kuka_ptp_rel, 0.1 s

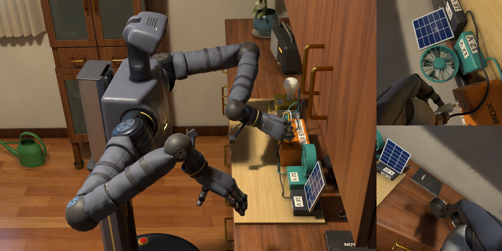R joints 110 102 -75 124 -88 87 -158, 370 -440 1129, 0 0 -100, 100 0 0, 96, tips 15 -12 123, 21 106 124, 4 106 125, -13 107 122, -28 104 102. L joints 96 21 -103 119 24 -94 34, 556 53 1028, 63 59 -50, -69 73 -1, 3, tips 16 -34 124, 16 -58 126, 6 -45 63, -10 -43 56, -22 -42 51. Torso joints 673. Base. Camera 501 -1517 2130, -16 81 -56, 99 16 -4

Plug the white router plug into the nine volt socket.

R: PTP_REL {A1 -0.01, A2 0.05, A3 -0.03, A4 -0.06, A5 0.01, A6 -0.05, A7 -0.10}
L: PTP_REL {A1 -0.01, A2 -0.06, A3 0.01, A4 -0.09, A5 -0.05, A6 -0.02, A7 0.03}
L: GRIP(0.0)
